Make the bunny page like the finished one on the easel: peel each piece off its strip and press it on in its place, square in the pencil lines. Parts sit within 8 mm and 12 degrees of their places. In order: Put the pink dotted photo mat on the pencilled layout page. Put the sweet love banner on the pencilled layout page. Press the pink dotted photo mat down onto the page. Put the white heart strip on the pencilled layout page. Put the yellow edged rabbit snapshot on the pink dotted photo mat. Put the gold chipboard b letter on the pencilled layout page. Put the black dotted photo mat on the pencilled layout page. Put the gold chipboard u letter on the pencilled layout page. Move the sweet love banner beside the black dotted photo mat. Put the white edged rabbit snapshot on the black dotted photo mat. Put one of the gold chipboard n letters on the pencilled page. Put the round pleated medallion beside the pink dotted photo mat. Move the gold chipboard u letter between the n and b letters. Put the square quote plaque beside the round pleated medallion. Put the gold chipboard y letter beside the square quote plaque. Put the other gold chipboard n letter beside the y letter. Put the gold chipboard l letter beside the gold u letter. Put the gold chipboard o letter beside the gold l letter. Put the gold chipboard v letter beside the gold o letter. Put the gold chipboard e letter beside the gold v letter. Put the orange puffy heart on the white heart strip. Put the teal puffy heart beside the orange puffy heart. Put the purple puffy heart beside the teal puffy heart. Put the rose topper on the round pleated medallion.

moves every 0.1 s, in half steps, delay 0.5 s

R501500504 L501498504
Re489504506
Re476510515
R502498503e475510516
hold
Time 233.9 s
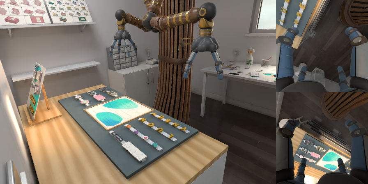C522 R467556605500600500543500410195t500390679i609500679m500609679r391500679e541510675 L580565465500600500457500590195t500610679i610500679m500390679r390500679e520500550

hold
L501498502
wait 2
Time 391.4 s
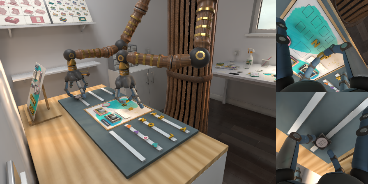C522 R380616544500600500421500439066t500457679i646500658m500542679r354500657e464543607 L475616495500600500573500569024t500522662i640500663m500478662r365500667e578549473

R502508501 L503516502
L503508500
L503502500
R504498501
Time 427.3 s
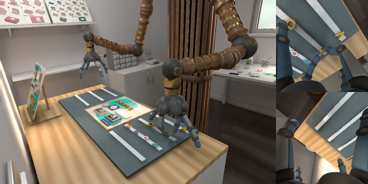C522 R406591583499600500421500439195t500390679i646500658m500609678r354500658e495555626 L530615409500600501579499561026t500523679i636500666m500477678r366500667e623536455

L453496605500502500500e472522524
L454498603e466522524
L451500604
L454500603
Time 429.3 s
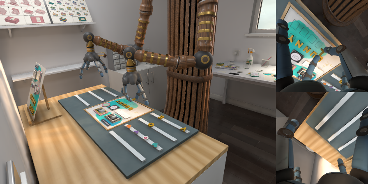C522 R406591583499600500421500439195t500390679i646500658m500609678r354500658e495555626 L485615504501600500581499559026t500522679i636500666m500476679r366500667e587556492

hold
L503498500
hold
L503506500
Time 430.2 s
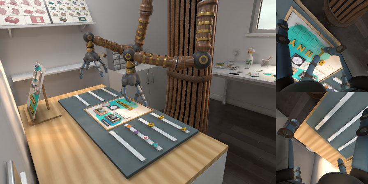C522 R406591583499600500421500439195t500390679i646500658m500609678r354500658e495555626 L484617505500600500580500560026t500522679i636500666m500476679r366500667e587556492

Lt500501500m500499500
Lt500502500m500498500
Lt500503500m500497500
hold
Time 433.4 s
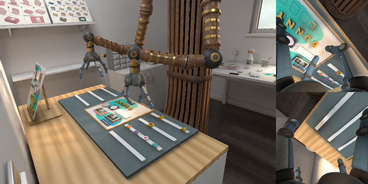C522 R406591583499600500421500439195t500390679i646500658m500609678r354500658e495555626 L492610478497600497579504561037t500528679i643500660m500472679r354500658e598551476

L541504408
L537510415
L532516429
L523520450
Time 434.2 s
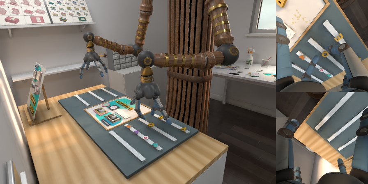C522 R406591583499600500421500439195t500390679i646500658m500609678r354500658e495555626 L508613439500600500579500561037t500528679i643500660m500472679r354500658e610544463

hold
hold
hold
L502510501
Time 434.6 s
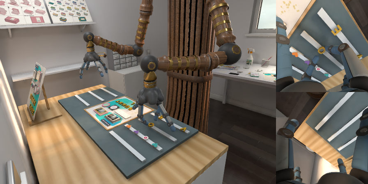C522 R406591583499600500421500439195t500390679i646500658m500609678r354500658e495555626 L510616435500600500579500561037t500528679i643500660m500472679r354500658e611544463

L500522503
L500522503
L502516501
L502508501
L502502501
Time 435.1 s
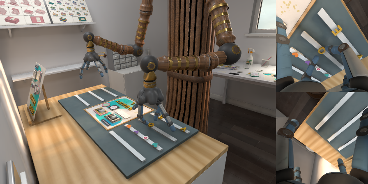C522 R406591583499600500421500439195t500390679i646500658m500609678r354500658e495555626 L509616435500600500579500561037t500528679i643500660m500472679r354500658e610544463

hold
Lt500495500i503500498m500506500
hold
Lt500495500m500506500
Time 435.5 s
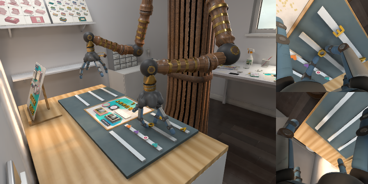C522 R406591583499600500421500439195t500390679i646500658m500609678r354500658e495555626 L509621436500600500579500561037t500528679i643500660m500472679r354500658e610545464

Lt500495500m500502499
Lt500498499i500500501m500505498r501500501
Li495500504m500506497r505500504
L502496501i493500506r506500505
L502492501i495500504m500505498r506500505
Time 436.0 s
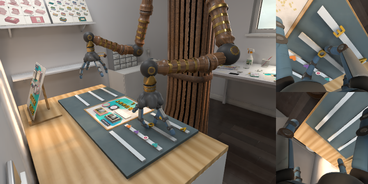C522 R406591583499600500421500439195t500390679i646500658m500609678r354500658e495555626 L509621436500600500579500561029t500524679i645500658m500476680r354500658e610545464

L502486501t500497498m500503498r506500505
L502482501
L502482501
L502484501
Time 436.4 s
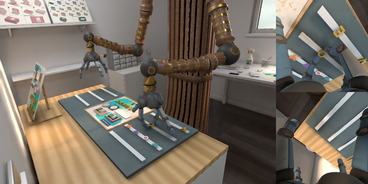C522 R406591583499600500421500439195t500390679i646500658m500609678r354500658e495555626 L509621436500600500579500561027t500524679i642500661m500477679r357500660e610545464

L502488501
hold
hold
hold
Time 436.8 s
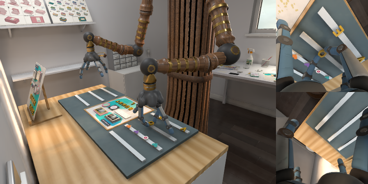C522 R406591583499600500421500439195t500390679i646500658m500609678r354500658e495555626 L509618436500600500579500561027t500524678i636500666m500477679r363500665e610544464

hold
L500484507
L495472519
L483472545
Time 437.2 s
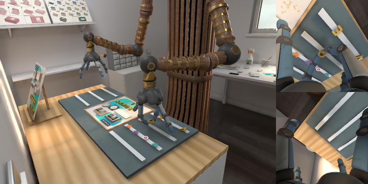C522 R406591583499600500421500439195t500390679i646500658m500609678r354500658e495555626 L509616435500600500579500561027t500524678i636500666m500477679r364500666e610544463

L472482572e476510512
L466490587
L465494592
L464498593
L465500592
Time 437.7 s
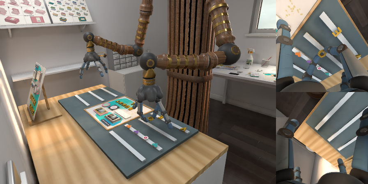C522 R406591583499600500421500439195t500390679i646500658m500609678r354500658e495555626 L506611442499600500579500561027t500524678i635500666m500477679r364500666e609545464

L465498592
L467498593
L465500592e457512530
L466500590
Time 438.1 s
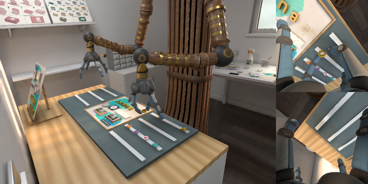C522 R406591583499600500421500439195t500390679i646500658m500609678r354500658e495555626 L498611462500600500579500561027t500524678i635500666m500477679r364500666e603548470

L466500590
L466500590
L466502590
L469504587
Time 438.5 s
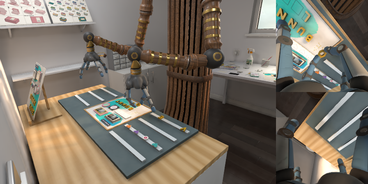C522 R406591583499600500421500439195t500390679i646500658m500609678r354500658e495555626 L491611479500600500579500561027t500524678i635500666m500477679r364500666e595552477

L472512577e460502520
L476520565
L485522539
L495516516
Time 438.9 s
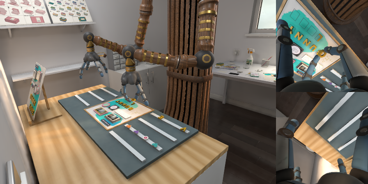C522 R406591583499600500421500439195t500390679i646500658m500609678r354500658e495555626 L483611499500600500579500561027t500524678i635500666m500477679r364500666e586554487

L502508504
hold
L503500500500500500500
hold
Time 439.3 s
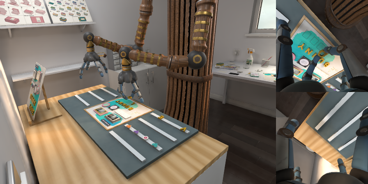C522 R406591583499600500421500439195t500390679i646500658m500609678r354500658e495555626 L478615513501600500579500561027t500524678i635500666m500477679r364500666e579555491

hold
hold
hold
L504498498
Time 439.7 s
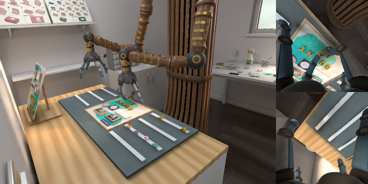C522 R406591583499600500421500439195t500390679i646500658m500609678r354500658e495555626 L477616514500600500579500561027t500524678i635500666m500477679r364500666e579555491

L505498496
hold
L504500498
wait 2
L503510500
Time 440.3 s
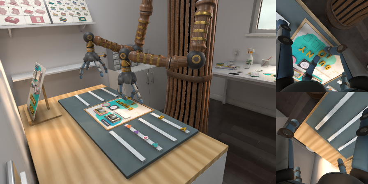C522 R406591583499600500421500439195t500390679i646500658m500609678r354500658e495555626 L477616513500600500579500561027t500524678i635500666m500477679r364500666e579555491

L504522501
L504524501
L503516500t500498499i503500498m500503499
L503508500t500499500i501500499m500501500
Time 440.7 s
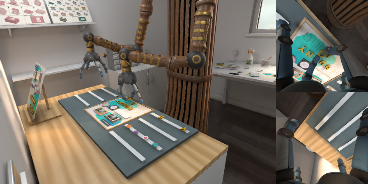C522 R406591583499600500421500439195t500390679i646500658m500609678r354500658e495555626 L478616513500600500579500561027t500524678i635500666m500477679r364500666e579555491

Lt500501500i501500500m500499500
Li499500501m500499500
Lt500502500m500498500
hold
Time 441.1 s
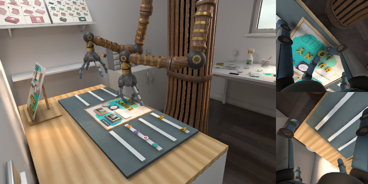C522 R406591583499600500421500439195t500390679i646500658m500609678r354500658e495555626 L478621513500600500579500561027t500524678i636500666m500477679r364500666e579555492

Lm500498500
hold
L503498500
L503484500498500503500
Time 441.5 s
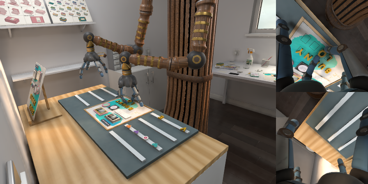C522 R406591583499600500421500439195t500390679i646500658m500609678r354500658e495555626 L478621513500600500579500561029t500525679i636500666m500476679r364500666e580555492

L504474498495500506500i503500497m500499500r497500497
L496480492494500511500i507500495r494500495
L490492487490500513500i508500493r492500494e509498492
L491500488493500510500i507500494r493500495
L496506492i505500496r496500496
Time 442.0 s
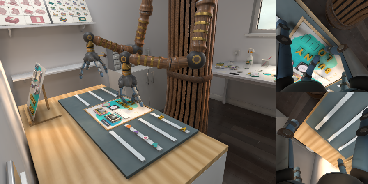C522 R406591583499600500421500439195t500390679i646500658m500609678r354500658e495555626 L478621513500600499579500561032t500526679i636500666m500474679r364500666e580555492

L501512496t500501500r498500498
L503512500r497500497
hold
L503506500
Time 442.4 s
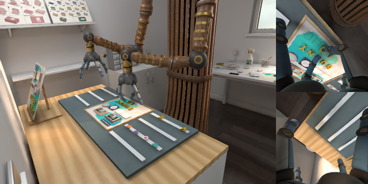C522 R406591583499600500421500439195t500390679i646500658m500609678r354500658e495555626 L476618511493600494579510561033t500526679i642500661m500473679r357500660e582555492

Lt500503502
hold
L501502498t500504503
L502488497t500505503
